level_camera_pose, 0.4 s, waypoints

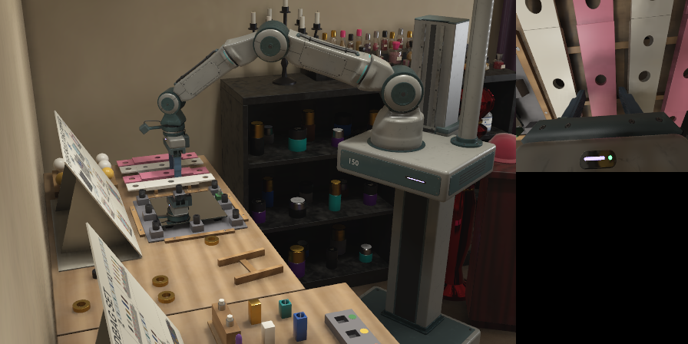R -255 734 1855, 0 100 0, -32 0 95, 62. Base. Camera 760, 0 37 93, 100 0 0
R436683714500600500468500595062 B500500500

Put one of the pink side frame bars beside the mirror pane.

R436683714499600501468499595022
